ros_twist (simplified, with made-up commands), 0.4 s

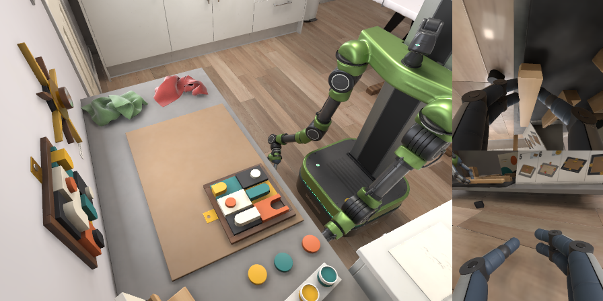R 378 -324 91, 86 40 -31, 42 -91 0, 22, tips 0 -20 145, 12 19 146, -12 19 146. L 685 176 125, 10 -48 -87, 99 4 9, 21, tips 0 20 145, 12 -18 146, -12 -17 146. Base. Camera 1030 560 1542, -26 -60 -76, -91 42 -1

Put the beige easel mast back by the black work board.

right_twist: {linear: {x: 0.000, y: 0.000, z: 0.000}, angular: {x: 0.00, y: 0.00, z: 0.00}}
right_gripper: {position: 0.022}
right_thumb: {thumb_x: 0.000, thumb_y: 0.000, thumb_z: 0.000}
right_index: {index_x: 0.000, index_y: 0.000, index_z: 0.000}
right_middle: {middle_x: 0.000, middle_y: 0.000, middle_z: 0.000}
left_twist: {linear: {x: -0.001, y: -0.004, z: -0.018}, angular: {x: 0.05, y: 0.04, z: 0.00}}
left_gripper: {position: 0.005}
left_thumb: {thumb_x: 0.000, thumb_y: 0.000, thumb_z: 0.000}
left_index: {index_x: 0.000, index_y: 0.000, index_z: 0.000}
left_middle: {middle_x: 0.000, middle_y: 0.000, middle_z: 0.000}
cmd_vel: {linear: {x: 0.000, y: 0.000}, angular: {z: 0.000}}
